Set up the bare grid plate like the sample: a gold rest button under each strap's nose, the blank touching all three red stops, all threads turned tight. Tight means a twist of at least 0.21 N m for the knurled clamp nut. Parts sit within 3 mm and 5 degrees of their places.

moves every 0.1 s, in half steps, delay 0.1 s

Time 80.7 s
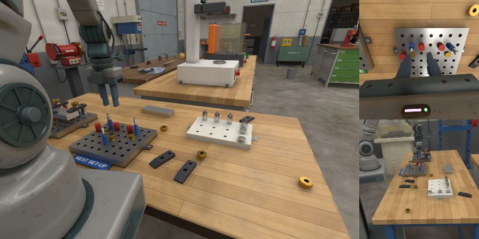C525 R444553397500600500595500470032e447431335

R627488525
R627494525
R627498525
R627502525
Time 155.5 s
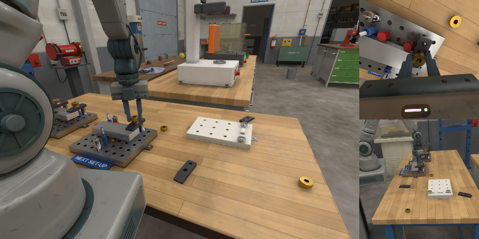C525 R460564385500600500600500491027e455432337

R502498499500616500500
R502498499500616500500
R502498499500616500500
R502498499500616500500
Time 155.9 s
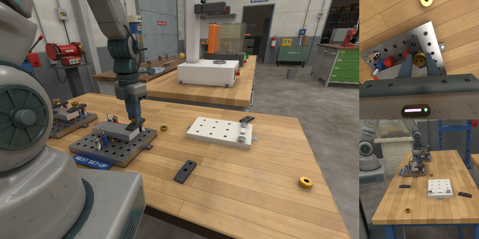C525 R460564385500600500563500422027e448432338

R502498499500616500500
R502498499500616500500
R502498499500614500500
R502498499500614500500
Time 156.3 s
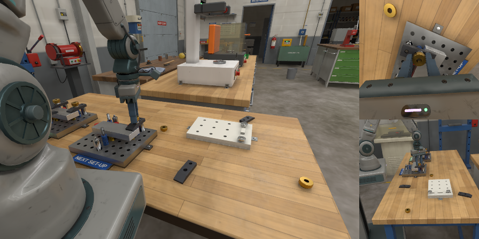C525 R460564385500600500488500401027e442433339

R502500499500616500500
R500500500500616500500
R500500500500616500500
R500500500500616500500
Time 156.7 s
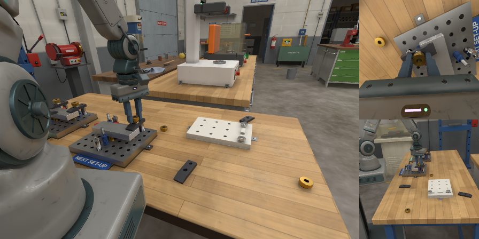C525 R460564385500600500420500440027e435434340

R500500500500616500500
R500500500500616500500
R500500500500608500500
R500500500500572500500
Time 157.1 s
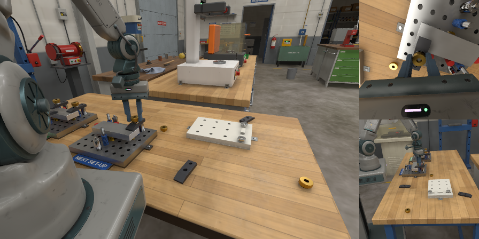C525 R460564385500600500401500515027e427436341

R500500500500530500500
hold
hold
R500500500500500500511
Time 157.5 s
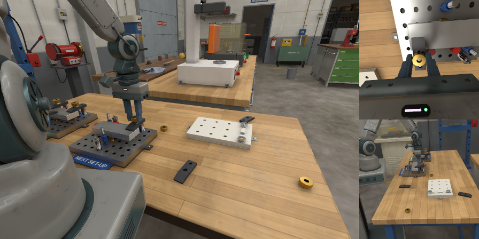C525 R460564385500600500407500537027e425437342

hold
R500500500500492500500
R500500500500454500500
R500500500500414500500
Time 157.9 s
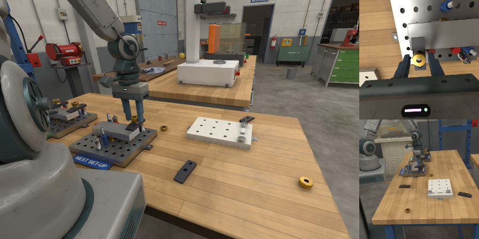C525 R460564385500600500406500533038e426437342

R502498499500390500500
R502498499500384500500e547486489
R501498497500384500500
R502500499500384500500
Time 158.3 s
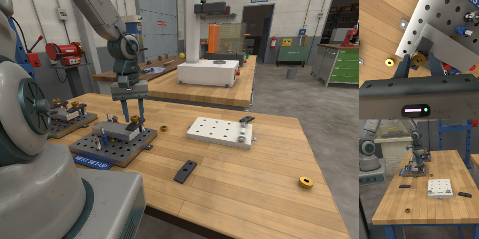C525 R460564385500600500408500460038e435434340

R500500500500384500500
R500500500500384500500
R500498500500384500500
R502500499500384500500
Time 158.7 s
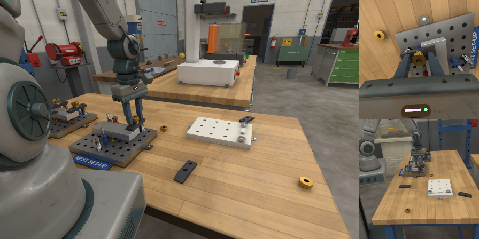C525 R460564385500600500465500406038e442433338

R500500500500384500500
R500500500500384500500
R500498500500384500500
R501500502499384498500
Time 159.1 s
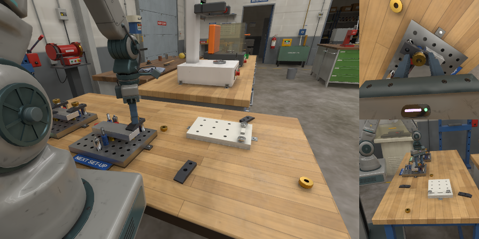C525 R460564385500600500544500410038e448432337

R501500502499386498500
R500500500500386500500
R500500500500384500500
R500500500500384500500
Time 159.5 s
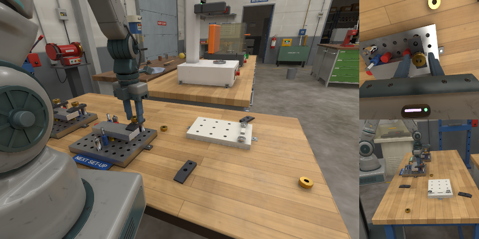C525 R460564385500600500595500468038e454432336

R498500501500384500500
R500500500500384500500
R500500500499384498500
R500500500499384498500
